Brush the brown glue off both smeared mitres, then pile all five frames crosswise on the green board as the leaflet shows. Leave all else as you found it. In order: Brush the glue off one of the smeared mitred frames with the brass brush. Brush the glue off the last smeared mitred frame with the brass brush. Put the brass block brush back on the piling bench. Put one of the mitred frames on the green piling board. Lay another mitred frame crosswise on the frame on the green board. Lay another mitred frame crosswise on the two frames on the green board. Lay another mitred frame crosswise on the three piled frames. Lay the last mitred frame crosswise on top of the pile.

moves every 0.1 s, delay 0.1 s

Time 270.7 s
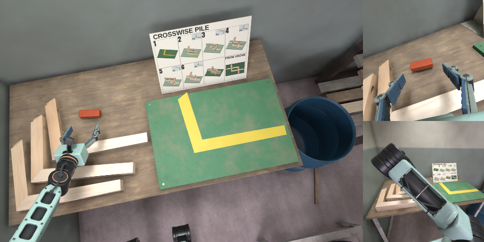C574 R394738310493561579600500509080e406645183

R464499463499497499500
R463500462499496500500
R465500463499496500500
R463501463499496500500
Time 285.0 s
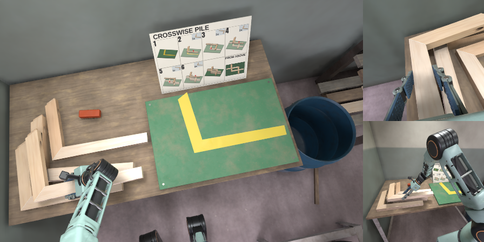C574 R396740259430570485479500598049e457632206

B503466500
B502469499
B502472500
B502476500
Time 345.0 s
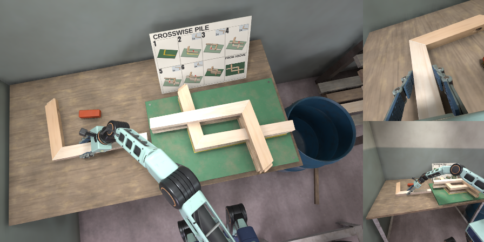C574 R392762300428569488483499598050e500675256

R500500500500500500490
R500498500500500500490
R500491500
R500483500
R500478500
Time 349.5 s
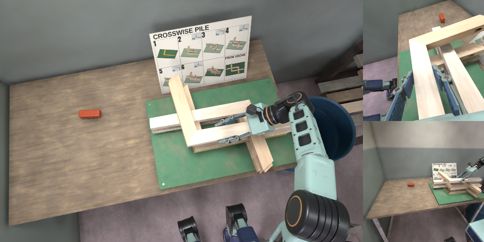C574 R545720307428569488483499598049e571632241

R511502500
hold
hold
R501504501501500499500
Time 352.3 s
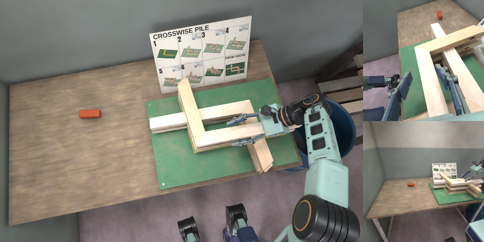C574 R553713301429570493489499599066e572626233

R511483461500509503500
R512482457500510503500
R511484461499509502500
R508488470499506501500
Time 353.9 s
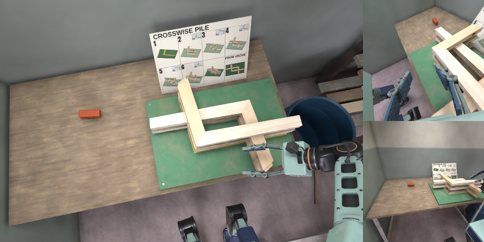C574 R559703277426567506507499600066e567614211

hold
hold
hold
hold
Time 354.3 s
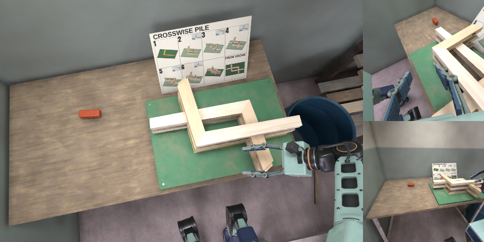C574 R559703277426567506507499600066e567614211

done
